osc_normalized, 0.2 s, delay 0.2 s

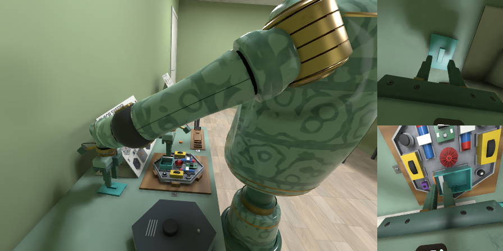R 411 -53 79, -1 0 -100, -34 94 0, 14. L 533 180 50, 0 -1 -100, 25 -97 0, 36. Base. Camera 81 569 512, 33 -86 -38, -92 -38 6

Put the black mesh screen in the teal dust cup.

[0.016, -0.311, -0.003, 0.000, 0.000, 0.000, 0.75, 0.000, 0.000, 0.000, 0.000, 0.000, 0.000, 0.35, 0.000, 0.000, 0.000]
